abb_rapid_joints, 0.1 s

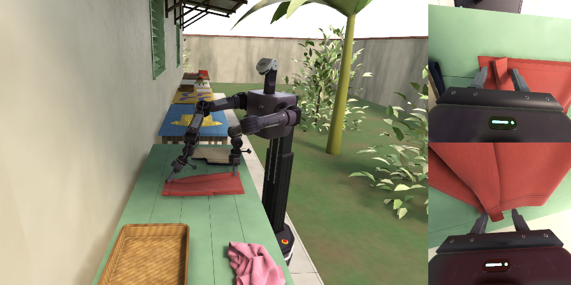R joints 84 15 -116 64 -45 -24 -10, 689 -121 839, 56 -10 -82, 46 86 21, 54. L joints 88 1 -117 113 -66 -12 170, 269 -24 830, 0 0 -100, 48 87 0, 54. Torso joints 751. Base. Camera 1248 1240 1625, -51 -79 -35, -85 53 3
T_ROB_R: MoveAbsJ [83.9,15.4,-115.7,63.5,-45.1,-24.1,-9.9], vmax, fine, tool0;
T_ROB_R: g_MoveTo 53.7;
T_ROB_L: MoveAbsJ [87.9,1.5,-116.7,112.8,-66.0,-12.0,170.3], vmax, fine, tool0;
T_ROB_L: g_MoveTo 54.5;
Set_torso [751.2];
Set_base [0.0,0.0,0.0];

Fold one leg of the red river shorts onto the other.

T_ROB_R: MoveAbsJ [84.2,15.9,-115.7,64.6,-45.1,-24.8,-9.6], vmax, fine, tool0;
T_ROB_R: g_MoveTo 69.5;
T_ROB_L: MoveAbsJ [88.1,1.2,-116.7,113.1,-66.1,-12.3,169.9], vmax, fine, tool0;
T_ROB_L: g_MoveTo 70.3;
